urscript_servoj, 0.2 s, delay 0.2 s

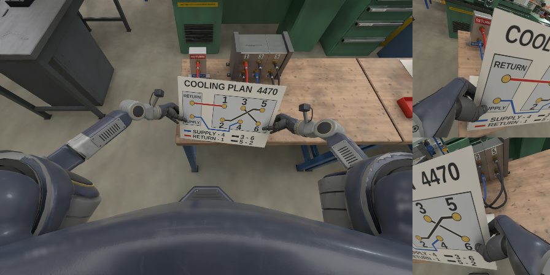R joints 98 55 -111 93 87 -42 28, 418 -265 963, -4 76 -65, 90 -26 -36, 0, tips 16 39 123, 21 52 124, 5 52 125, -13 52 122, -28 50 109. L joints 66 50 -104 90 72 -41 47, 461 100 963, -22 -73 -65, -93 -4 37, 0, tips 16 -41 124, 22 -53 125, 5 -54 124, -12 -54 122, -28 -50 109. Torso joints 743. Base. Head 0 66. Camera 91 -1 1581, 41 0 -91, 0 -100 0
servoj([1.7022, 0.9607, -1.9455, 1.6219, 1.5151, -0.7343, 0.4870]) # right
rq_move(255) # right
set_thumb([0.016, 0.039, 0.123]) # right
set_index([0.021, 0.052, 0.124]) # right
set_middle([0.005, 0.052, 0.125]) # right
set_ring([-0.013, 0.052, 0.122]) # right
set_little([-0.028, 0.050, 0.109]) # right
servoj([1.1555, 0.8691, -1.8213, 1.5668, 1.2591, -0.7190, 0.8145]) # left
rq_move(255) # left
set_thumb([0.016, -0.041, 0.124]) # left
set_index([0.022, -0.053, 0.125]) # left
set_middle([0.005, -0.054, 0.124]) # left
set_ring([-0.012, -0.054, 0.122]) # left
set_little([-0.028, -0.050, 0.109]) # left
set_torso([0.743])
set_base([0.000, 0.000, 0.0000])
set_head([0.0003, 1.1502])

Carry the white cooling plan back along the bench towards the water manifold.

servoj([1.7046, 0.9559, -1.9643, 1.6475, 1.4538, -0.7042, 0.5787]) # right
set_thumb([0.018, 0.066, 0.110]) # right
set_index([0.020, 0.039, 0.118]) # right
set_middle([0.005, 0.043, 0.121]) # right
set_ring([-0.012, 0.047, 0.120]) # right
servoj([1.0989, 0.8829, -1.7656, 1.4901, 1.3545, -0.7413, 0.7114]) # left
set_thumb([0.019, -0.070, 0.110]) # left
set_index([0.020, -0.036, 0.118]) # left
set_middle([0.005, -0.046, 0.121]) # left
set_ring([-0.012, -0.049, 0.120]) # left
set_head([0.0006, 1.1492])
